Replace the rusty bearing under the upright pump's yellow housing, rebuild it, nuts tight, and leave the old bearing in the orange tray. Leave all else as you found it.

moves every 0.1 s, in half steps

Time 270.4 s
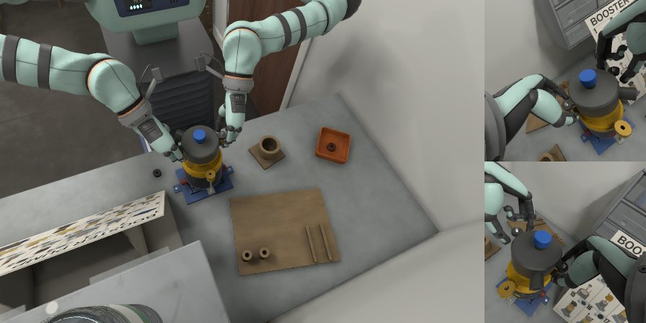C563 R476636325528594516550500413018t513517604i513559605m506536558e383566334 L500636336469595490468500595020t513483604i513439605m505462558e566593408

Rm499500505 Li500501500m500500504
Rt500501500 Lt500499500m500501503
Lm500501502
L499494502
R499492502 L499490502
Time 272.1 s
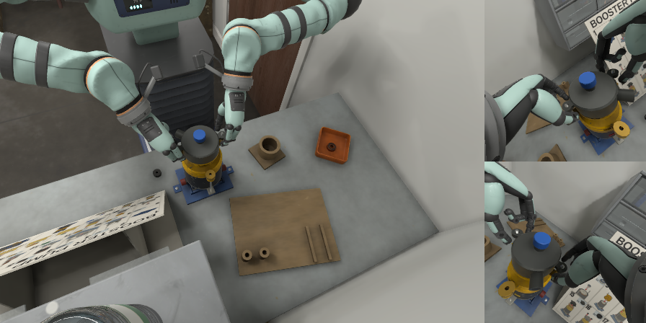C563 R476635325528594516550500413017t513518604i513560605m505536562e382565334 L499635336469595490468500595017t512482605i513440605m505464562e566592408

R498490503t500495500i500505500 L499492502t500504500i500496500
R495468504t500494500i500507500 L498472506500502500500t500506500i500493500
R484454508t500494500 L496456515i500494500
R458460518 L486460537500506500500
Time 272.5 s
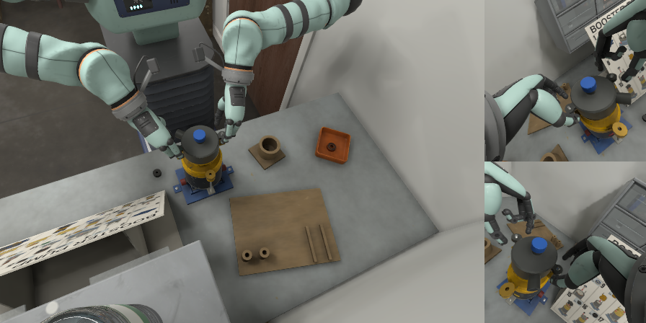C563 R474630326528594517550500413025t513514604i513566605m505536562e380562336 L499630337469594490469500595025t512486605i513435605m505464562e566589408

R438478528 L479474557500508500500
R432504529e443500522 L475490569500508500500
R439530524 L476508570500508500500
R453556519 L478528561500508500500
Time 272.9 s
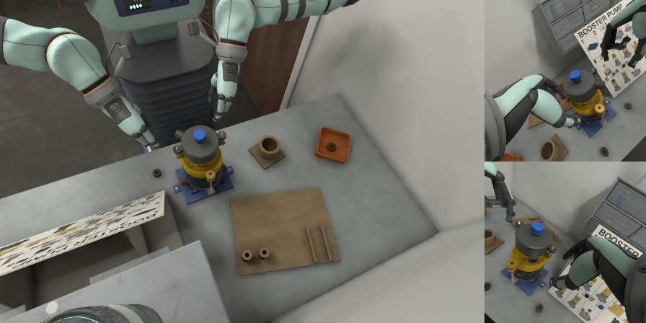C563 R461630331529594516550499413027t512512604i513567605m505536562e367562341 L494628351468594491475501597026t512487605i513434605m505464562e568587412

R465576516 L483548548501508498500
R476592512 L488568539503510500500
R481602508 L490584533502510501500
R487606507e509574479 L490592525500510500500
